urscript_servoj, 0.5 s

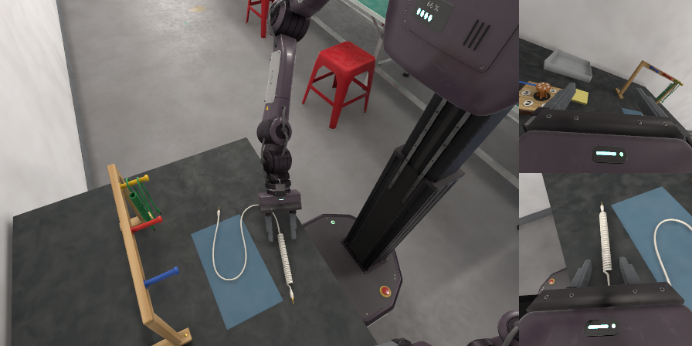R joints 18 38 -76 80 -12 -1 -155, 352 -33 19, 25 66 -71, 93 -36 0, 52. L joints -35 36 -5 89 10 36 -127, 419 340 184, 96 -28 -7, -24 -90 37, 110. Torso joints 945. Base. Camera 583 252 777, -29 -53 -80, -88 47 1
servoj([0.3064, 0.6560, -1.3304, 1.3931, -0.2082, -0.0177, -2.7130]) # right
rq_move(134) # right
servoj([-0.6169, 0.6253, -0.0945, 1.5531, 0.1749, 0.6197, -2.2129]) # left
rq_move(0) # left
set_torso([0.945])
set_base([0.000, 0.000, 0.0000])

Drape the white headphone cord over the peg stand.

servoj([0.3068, 0.6558, -1.3306, 1.3946, -0.2094, -0.0202, -2.7118]) # right
rq_move(254) # right
set_base([0.000, 0.000, 0.0001])
